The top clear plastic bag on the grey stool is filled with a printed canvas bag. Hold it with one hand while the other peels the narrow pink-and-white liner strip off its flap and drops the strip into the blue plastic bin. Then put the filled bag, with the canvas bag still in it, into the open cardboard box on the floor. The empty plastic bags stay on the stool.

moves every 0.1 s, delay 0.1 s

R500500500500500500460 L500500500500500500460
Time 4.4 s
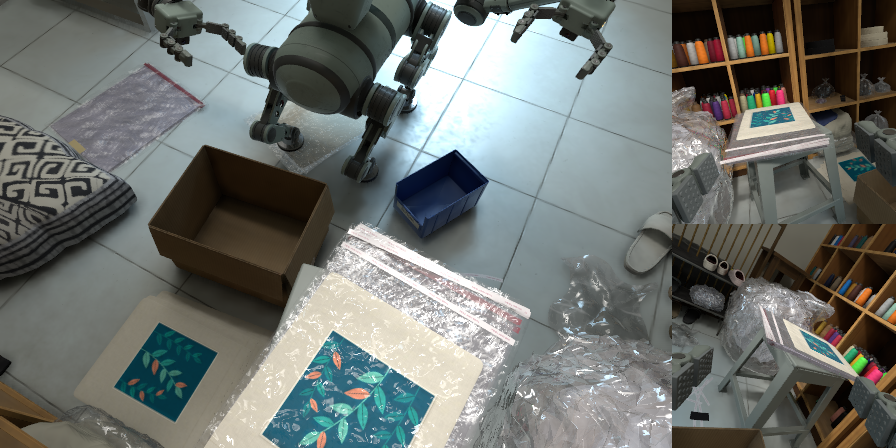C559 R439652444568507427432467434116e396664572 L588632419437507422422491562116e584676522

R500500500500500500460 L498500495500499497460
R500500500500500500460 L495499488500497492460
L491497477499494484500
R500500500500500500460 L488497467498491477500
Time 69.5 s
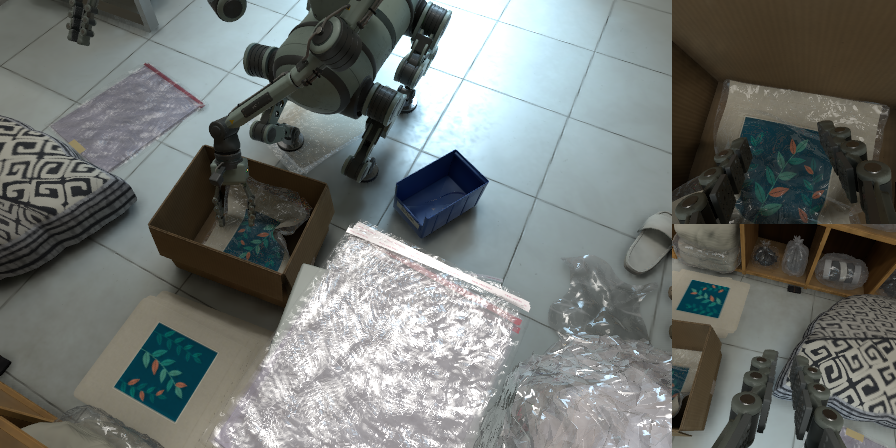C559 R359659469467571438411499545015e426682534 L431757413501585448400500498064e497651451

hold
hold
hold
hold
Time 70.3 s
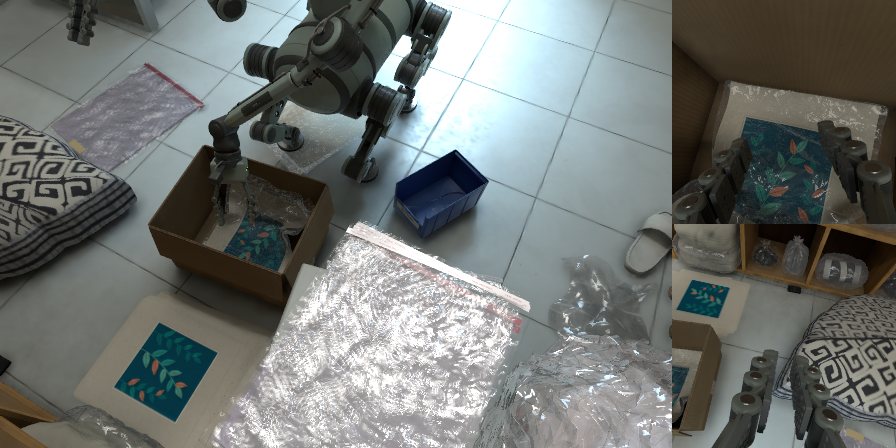C559 R359659469467571438411499545015e426682534 L431755413501585447400500498064e497650450

L500464498
L500459497500501500500
L501457497499501500500
L504454498498502500500
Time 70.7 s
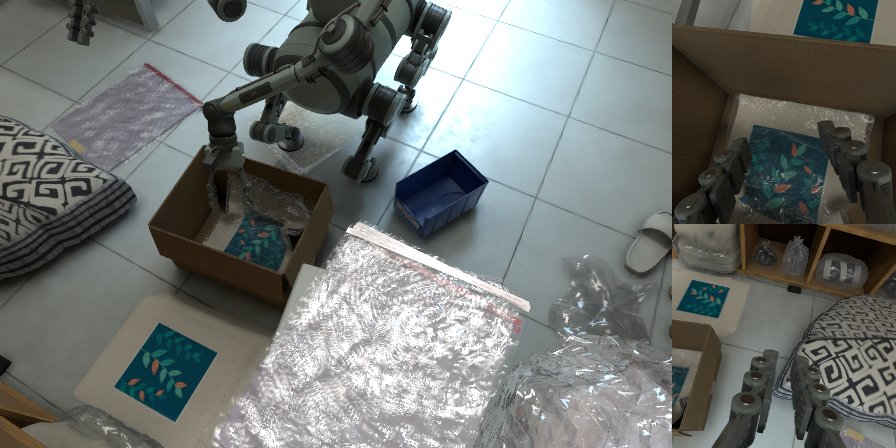C559 R359659469467571438411499545015e426682534 L431739412500585447400499499064e502642439

L506452498497504500500e512468475
L507450497496505499500
L508449497496505499500
L508452498496505500500
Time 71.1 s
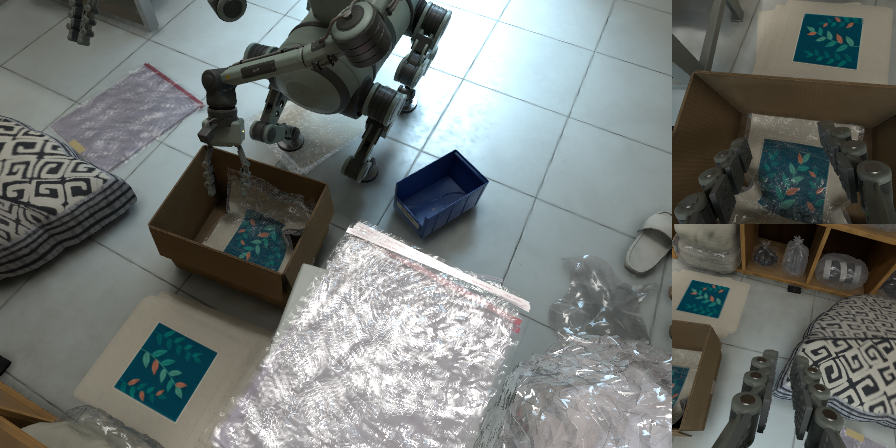C559 R359659469467571438411499545015e426682534 L434717411496582443400499506064e508628428

L508457498496504500500
L506469498497503499500
L503481499498502499500
L501492499
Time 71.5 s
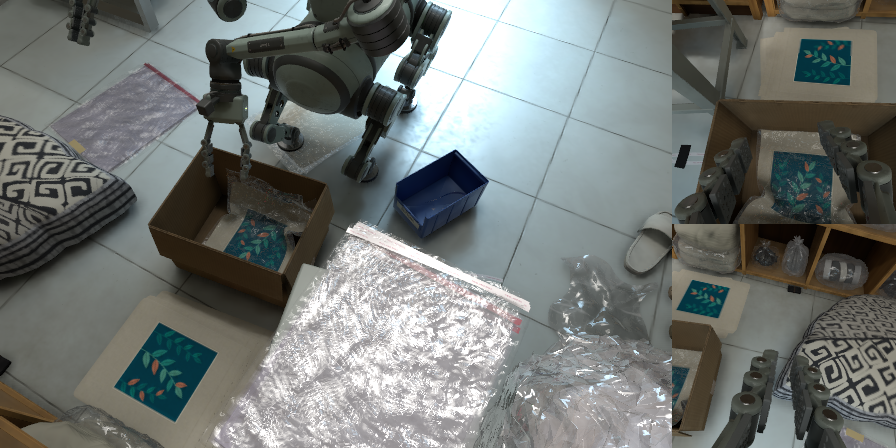C559 R359659470467571438411499545015e426682534 L437700411492579439401499512064e514617421

hold
L500500500
hold
hold
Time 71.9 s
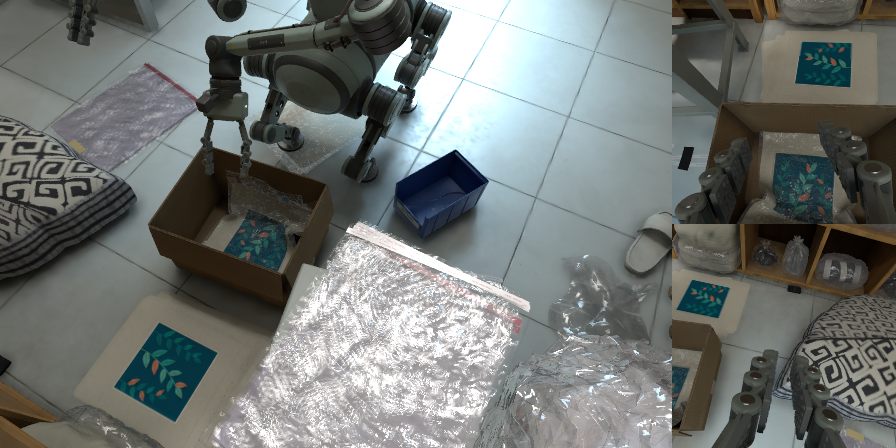C559 R359659469467571438411499545015e426682534 L437699411492579439401500512064e514616421

hold
hold
hold
hold
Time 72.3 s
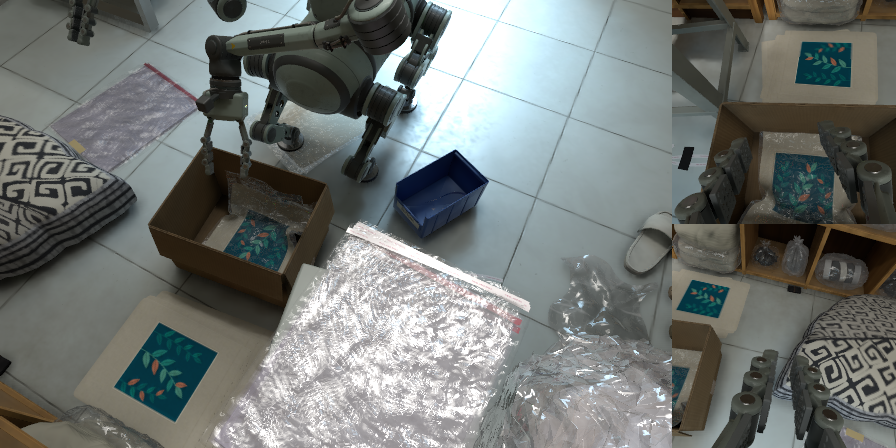C559 R359659469467571438411499545015e426682534 L437699411493579439401500512064e514616421

hold
hold
hold
hold
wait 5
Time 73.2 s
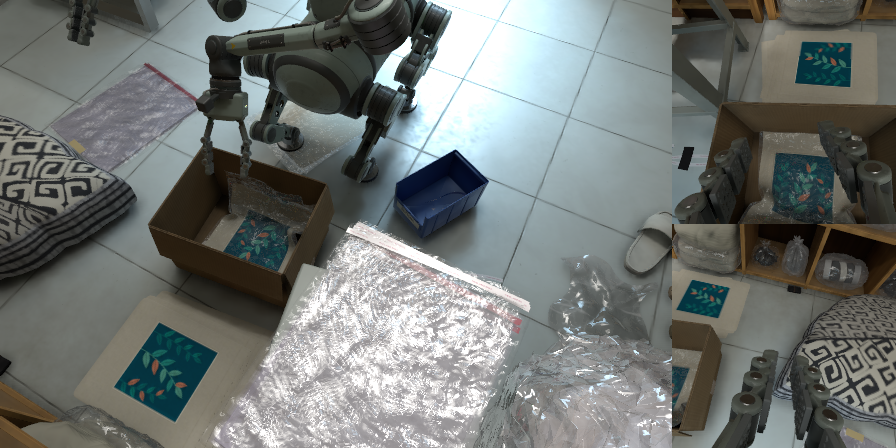C559 R359659469467571438411499545015e426682534 L437699411493579439401500512064e514616421

hold
hold
hold
hold
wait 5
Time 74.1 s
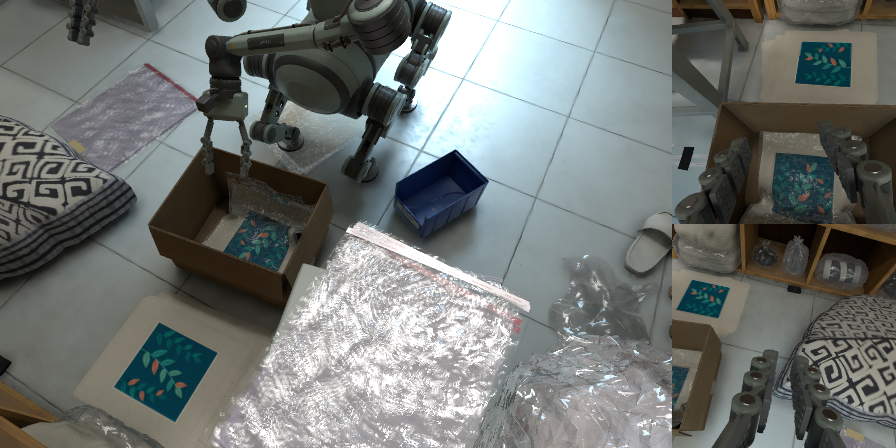C559 R359659469467571438411499545015e426682534 L437699411493579439401500512064e514616421

hold
hold
hold
hold
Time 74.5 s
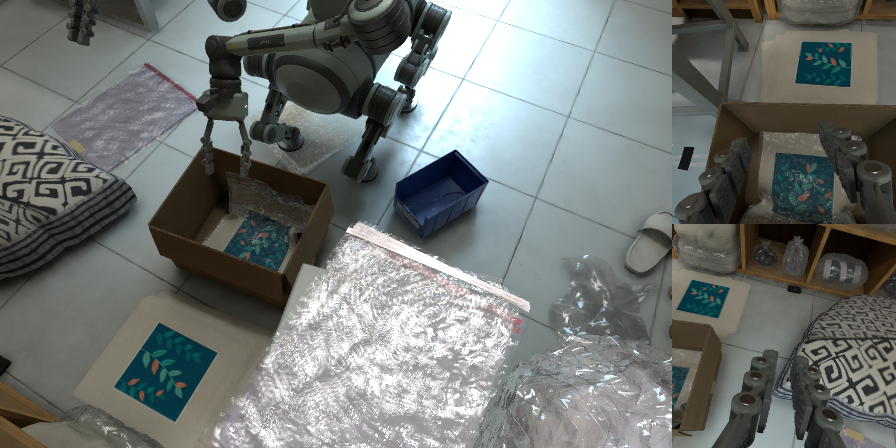C559 R359659469467571438411499545015e426682534 L437699411493579439401500512064e514616421

done
